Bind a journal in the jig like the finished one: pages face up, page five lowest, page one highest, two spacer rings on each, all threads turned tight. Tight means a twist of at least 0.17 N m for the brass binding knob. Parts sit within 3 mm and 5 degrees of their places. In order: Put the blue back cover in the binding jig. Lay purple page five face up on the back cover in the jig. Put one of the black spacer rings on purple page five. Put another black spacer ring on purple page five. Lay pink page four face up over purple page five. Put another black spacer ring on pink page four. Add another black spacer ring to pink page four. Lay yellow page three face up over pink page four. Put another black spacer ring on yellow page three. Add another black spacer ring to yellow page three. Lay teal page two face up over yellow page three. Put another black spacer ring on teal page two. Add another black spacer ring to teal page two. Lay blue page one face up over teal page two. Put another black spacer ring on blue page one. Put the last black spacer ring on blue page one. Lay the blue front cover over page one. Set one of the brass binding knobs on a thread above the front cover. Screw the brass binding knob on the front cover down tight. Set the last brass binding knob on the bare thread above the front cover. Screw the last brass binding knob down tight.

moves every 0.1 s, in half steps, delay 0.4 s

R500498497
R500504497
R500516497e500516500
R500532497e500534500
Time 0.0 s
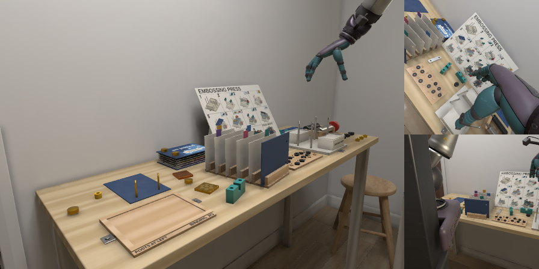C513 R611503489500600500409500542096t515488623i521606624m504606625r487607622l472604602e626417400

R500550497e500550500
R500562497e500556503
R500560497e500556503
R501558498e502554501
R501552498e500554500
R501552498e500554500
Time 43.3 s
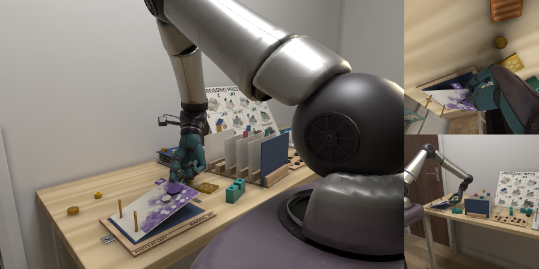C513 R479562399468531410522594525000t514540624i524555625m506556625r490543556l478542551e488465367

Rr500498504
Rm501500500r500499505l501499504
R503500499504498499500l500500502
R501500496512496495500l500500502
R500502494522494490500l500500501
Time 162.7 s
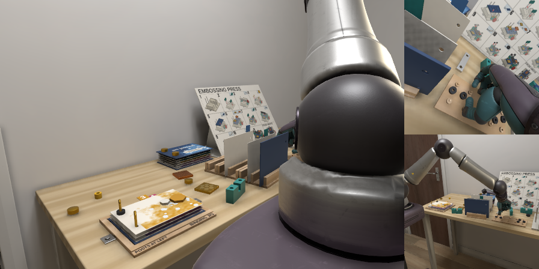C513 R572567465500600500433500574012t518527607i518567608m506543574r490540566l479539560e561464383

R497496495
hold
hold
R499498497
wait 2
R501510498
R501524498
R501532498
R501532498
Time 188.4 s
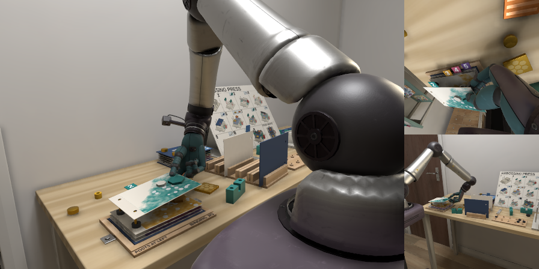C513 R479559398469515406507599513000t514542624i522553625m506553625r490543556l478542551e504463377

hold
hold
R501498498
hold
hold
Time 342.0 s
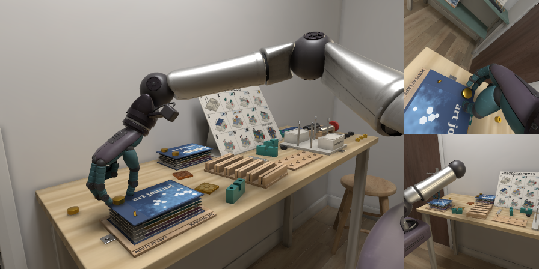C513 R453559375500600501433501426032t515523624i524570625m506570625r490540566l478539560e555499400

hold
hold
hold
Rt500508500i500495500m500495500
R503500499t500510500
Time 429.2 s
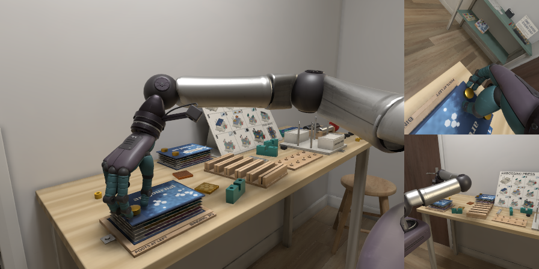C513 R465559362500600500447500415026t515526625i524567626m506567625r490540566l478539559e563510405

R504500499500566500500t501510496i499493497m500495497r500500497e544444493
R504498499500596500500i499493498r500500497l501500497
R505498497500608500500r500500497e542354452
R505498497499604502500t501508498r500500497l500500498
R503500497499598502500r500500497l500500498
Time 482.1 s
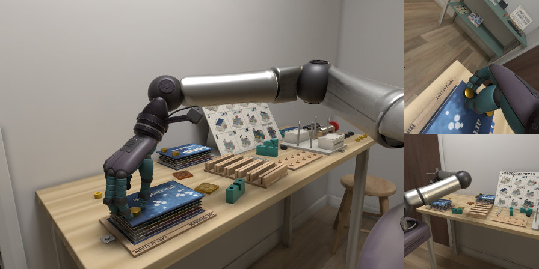C513 R465560362500600500436500423020t513531626i523567626m506566626r490540566l479539560e566505404

R502502494499556502500m499482491r500500497l501501497
R502502494499556502500i495478492r500500497
R502500494500556500500t513538480m500485493r500500497l500500498
R502502494500556500500t515536480i494479492r500500497l500500498e480392423
R501502496500552500500
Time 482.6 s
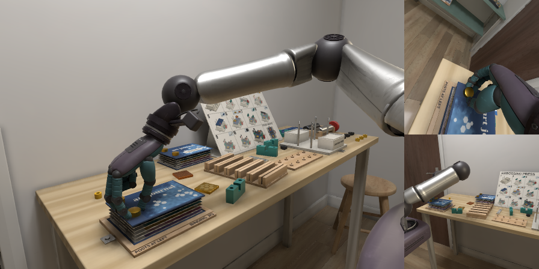C513 R465561362500600500411500454012t510536623i526564625m505561624r490540563l479539557e571492401

R501500498502538501500t517537480m502485492r500501497l500501498
hold
Rt518536480i494479491l500501498
R503498499500500500500
Rt519537480i493478491r500502499l500501499
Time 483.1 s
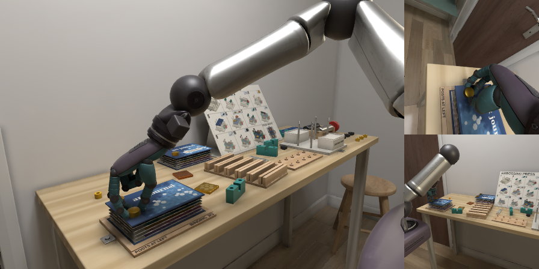C513 R466561361500600499400500490009t506538622i527564625m504560624r490540559l479540553e570471388

hold
hold
Rt520537479i493477490r499501499
Rt517532484i493479492m499487494
Rt508514495i497491497m500494497r500501500
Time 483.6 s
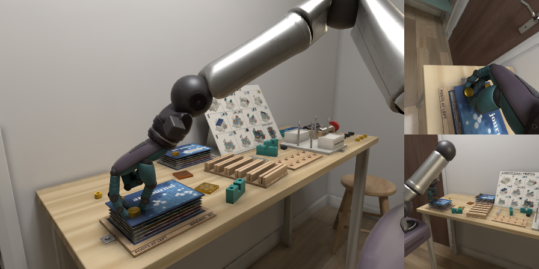C513 R466561362500600500400500495009t508538623i527564625m506560624r490542556l478541551e569467384

Rt499500500i501500500m500501500r501499500
Rt499498500i501502500m501503500
Rt499496500i501504500m501505500
R501500498t503486500i500511500m501512500r500499502l500499503
Rt506484500i500512500m500513500r500499506
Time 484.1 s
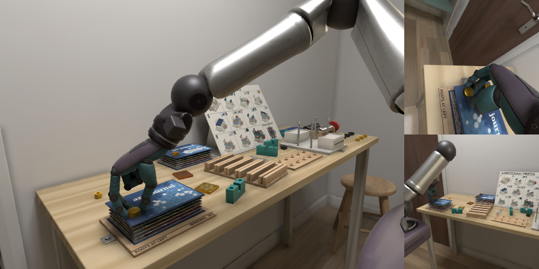C513 R466561362500600500400500495011t509537623i527566625m505560624r490543556l478542551e569467384

Rt508485500i497506500m500507500r499499505l501498506
Rt507490500i497497500m500499500
Rt505495500r500501504l500500503
Rt501509500i498496500r500500504l500500502
Rt500528494i498491498m500491497r500500501l501500500
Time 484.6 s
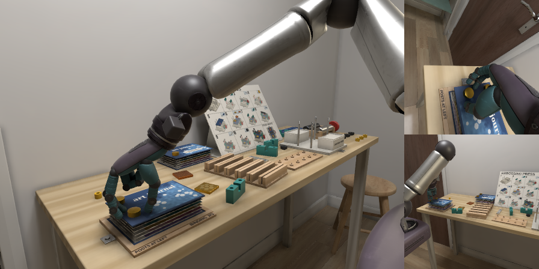C513 R465561362500600500400500495039t512522623i527577625m506575625r491541560l478541554e569467383

Rt502541487i498484496m499484495r500500497l501501498
Rt502532488i498484496m499485495r500500497l501500497
Rt501520494i499489498m500493499r500500497l501500498
Rt500511497i499493499m500498500r500500497l500500498
Rt499504500i500498500m501502501l500500498
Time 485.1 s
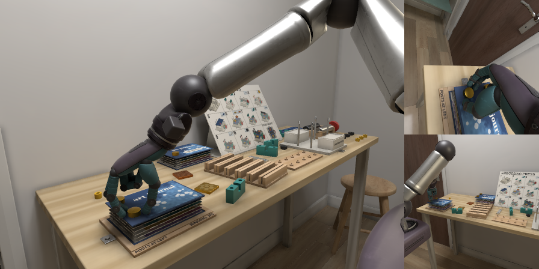C513 R466561362500600500400500495020t517532621i523568624m506567623r490541564l479540558e569467383

R501498498t499501500i500499500r500500499l500500499
R501496498t500501500i500499500m500499500r500500501l500500501
R501494498502498501500t501500499i500501499m499500499
R501494498502494501500t501500499i500502499m499501499r500500501
R501496498500482500500i500502500
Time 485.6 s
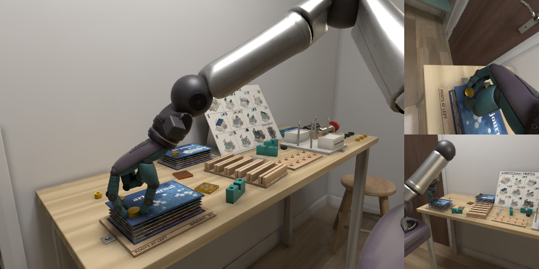C513 R466561362500600500400500495019t516533623i523568625m506566624r490541559l479540554e569467383

R501498498500464500500i500500501
R500498500500446500500i500498500m500499500
R500498500500434500500
R498500499500428500500e499638577
R499500497500426500500i500499500
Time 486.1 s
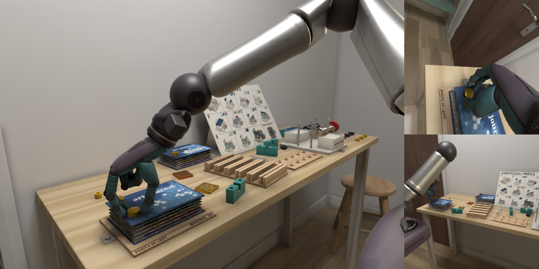C513 R465560361500600500401500489023t517531622i523570625m505567623r490541561l479540555e570468385

R499502497497434501500
R501500498497456501500t499502499
R501500498
Rt498503499
hold
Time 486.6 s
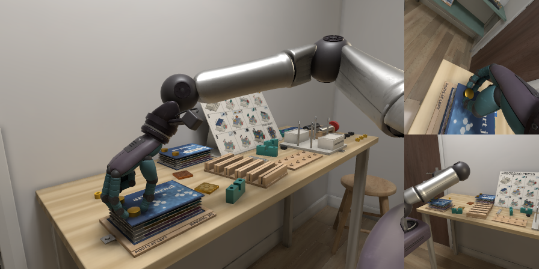C513 R465560361500600501417501445021t518530623i523568624m505566623r490541561l479540555e571493401

Rt499503499
Rt497495502i500500501m501501502r500500505l500499505
Rt498494502i500498501m501500502
R500500500i500497501m501499502
Ri500495500m500497501
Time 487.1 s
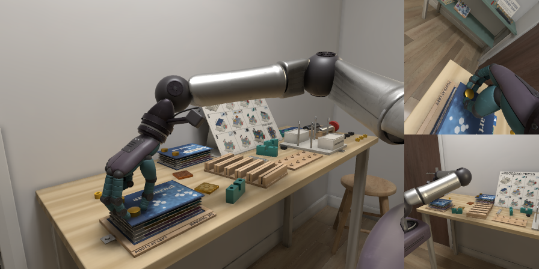C513 R465560361500600500425500433021t517530622i523567624m505566623r490541561l479540555e569501403

Ri500494500m500496500
Rt500499500i500499500m500495500
Rm500495500
R502498501502504501500t500502500i500497499m500499499
R504498501502510501500t501514497i499491497m500494497r500500499l501500499
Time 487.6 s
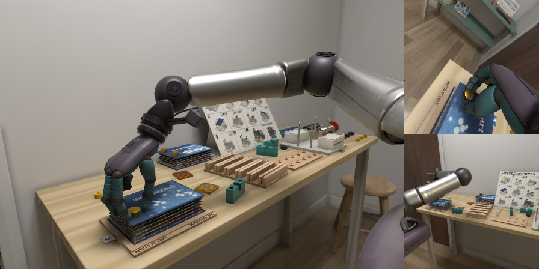C513 R465560361500600500425500433025t515524624i523564626m506564625r490541566l478539560e569501403

R504498501500520500500t503528491i498484495m499488494r500500497l501500497
R504498501500528500500t505538483i497479491m499482491
R503498499500534500500i496478491m499483491r500500497l501500497e511456485
R503498497500538500500t505533486m499484492r500500497
R503498497500540500500t507536483i495477490m498482490l500500498
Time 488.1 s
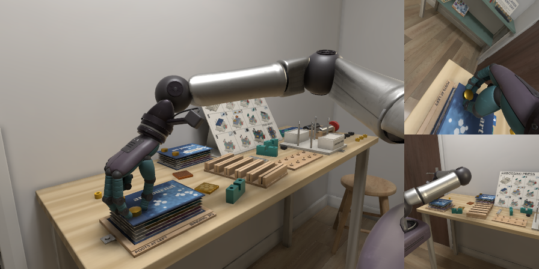C513 R465560361500600500423500436018t515528624i524561625m506561625r490541565l479539559e569500403

R503498499500540500500r500500497l500500498
R503498499500540500500t510537483i497479491l500500498
R505498497500538500500t512537482m494481490r499501497l500501498
R504496499502538501500e491424449
R503496499502538501500t515538482l500501498
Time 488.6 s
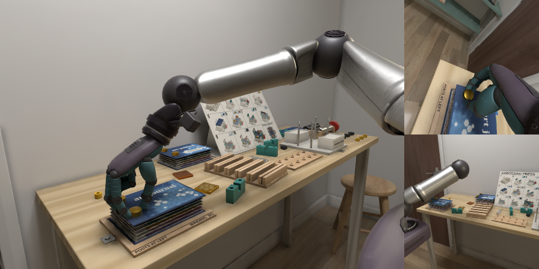C513 R465561361500600500409500458015t511529623i523559625m511559624r491540561l479539555e571490400

R503498499502530501500
Rt517538482m494480489r500501499l500501499
R503498499500508500500
hold
R503498497t516539481r500501499
